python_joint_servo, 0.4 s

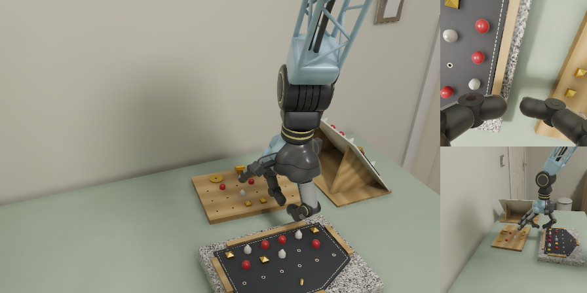R joints 14 47 -8 104 14 28 -29, 693 -232 75, 6 -1 -100, 100 -6 6, 13, tips 0 -19 158, 30 119 161, 0 17 160, -30 121 160. Torso joints 594. Camera 203 274 640, 71 -49 -52, -57 -82 0
arm.servo_j([0.249, 0.813, -0.143, 1.808, 0.253, 0.486, -0.505])
arm.gripper.move(0.013)
arm.move_thumb(0.000, -0.019, 0.158)
arm.move_index(0.030, 0.119, 0.161)
arm.move_middle(0.000, 0.017, 0.160)
arm.move_ring(-0.030, 0.121, 0.160)
torso.move(0.594)

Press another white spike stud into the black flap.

arm.servo_j([0.229, 0.956, -0.125, 1.472, 0.205, 0.674, -0.607])
arm.move_thumb(0.000, -0.019, 0.157)
arm.move_index(0.030, 0.124, 0.157)
arm.move_ring(-0.030, 0.125, 0.157)
